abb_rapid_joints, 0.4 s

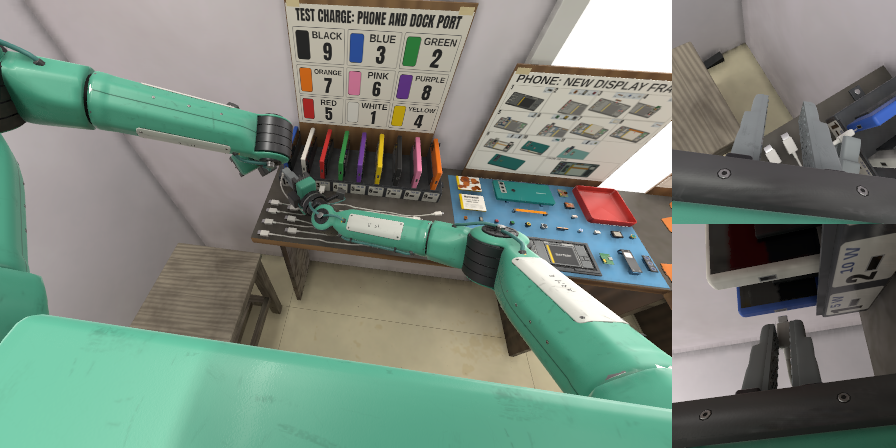R joints 58 2 -95 69 -57 -32 -148, 685 231 81, 72 70 0, 0 0 -100, 11. L joints 104 40 -121 113 -126 91 -52, 616 295 176, 45 54 -71, 77 -64 0, 27. Torso joints 650. Base. Camera 129 12 632, 58 8 -81, 14 -99 0
T_ROB_R: MoveAbsJ [58.0,2.3,-95.0,69.1,-56.6,-32.2,-148.1], vmax, fine, tool0;
T_ROB_R: g_MoveTo 10.7;
T_ROB_L: MoveAbsJ [104.3,39.5,-121.2,112.7,-125.5,91.3,-51.9], vmax, fine, tool0;
T_ROB_L: g_MoveTo 26.6;
Set_torso [650.1];
Set_base [0.0,0.0,0.0];

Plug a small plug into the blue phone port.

T_ROB_R: MoveAbsJ [58.2,1.7,-94.6,67.0,-58.2,-31.0,-146.2], vmax, fine, tool0;
T_ROB_R: g_MoveTo 0.2;
T_ROB_L: MoveAbsJ [104.3,39.5,-121.2,112.6,-125.5,91.3,-51.9], vmax, fine, tool0;
